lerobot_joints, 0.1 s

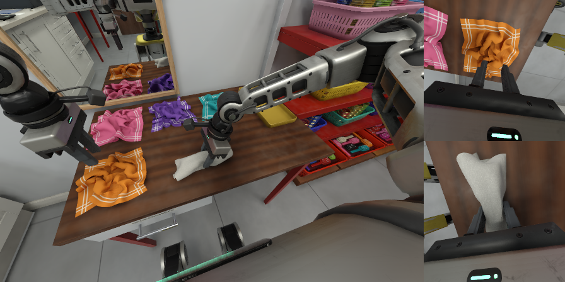R joints 98 39 -120 117 -88 46 -18, 369 -77 755, -1 34 -94, 100 2 0, 36. L joints 90 53 -83 117 93 -96 -24, 387 199 873, 0 0 -100, -100 -3 0, 30. Torso joints 292. Base. Head -17 50. Camera 113 -23 1161, 61 -19 -77, -30 -96 0
{"right_j1.pos": 98.4, "right_j2.pos": 39.4, "right_j3.pos": -119.5, "right_j4.pos": 116.6, "right_j5.pos": -88.3, "right_j6.pos": 46.2, "right_j7.pos": -18.4, "right_grip.pos": 32, "left_j1.pos": 89.8, "left_j2.pos": 53.2, "left_j3.pos": -82.6, "left_j4.pos": 117.2, "left_j5.pos": 93.2, "left_j6.pos": -96.2, "left_j7.pos": -24.4, "left_grip.pos": 27, "t1.pos": 292.5, "forward.pos": 0.0, "left.pos": 0.0, "turn_left.pos": 0.0, "pan.pos": -17.2, "tilt.pos": 50.2}

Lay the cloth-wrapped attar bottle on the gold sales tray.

{"right_j1.pos": 98.8, "right_j2.pos": 39.6, "right_j3.pos": -119.3, "right_j4.pos": 116.8, "right_j5.pos": -87.9, "right_j6.pos": 46.6, "right_j7.pos": -18.4, "right_grip.pos": 30, "left_j1.pos": 89.8, "left_j2.pos": 53.2, "left_j3.pos": -82.6, "left_j4.pos": 117.2, "left_j5.pos": 93.2, "left_j6.pos": -96.2, "left_j7.pos": -24.4, "left_grip.pos": 27, "t1.pos": 292.5, "forward.pos": 0.0, "left.pos": 0.0, "turn_left.pos": 0.0, "pan.pos": -17.2, "tilt.pos": 50.2}
